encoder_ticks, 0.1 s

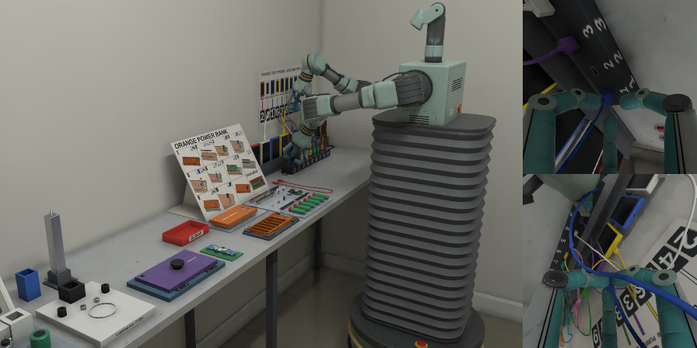R joints 72 13 -41 74 93 -139 88, 673 -135 277, 35 0 -94, 94 1 35, 7, tips 0 -10 132, 11 5 132, -12 5 132. L joints 76 2 -100 68 74 -80 101, 632 -40 65, 47 1 -88, -88 1 -47, 28, tips 0 22 132, 19 -11 133, -19 -11 133. Torso joints 386. Base. Camera -471 1924 679, 52 -80 -29, -84 -54 0
2868,2191,1579,2890,3109,470,3051,7,0,-10,132,11,5,132,-12,5,132,2910,2065,905,2824,2895,1137,3199,28,0,22,132,19,-11,133,-19,-11,133,386,0,0,2048

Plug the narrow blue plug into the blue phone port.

2863,2177,1576,2882,3092,482,3051,7,0,6,118,-13,-7,110,12,-7,111,2949,2121,895,3010,2919,1037,3341,29,0,22,132,20,-11,133,-19,-11,133,386,0,0,2048
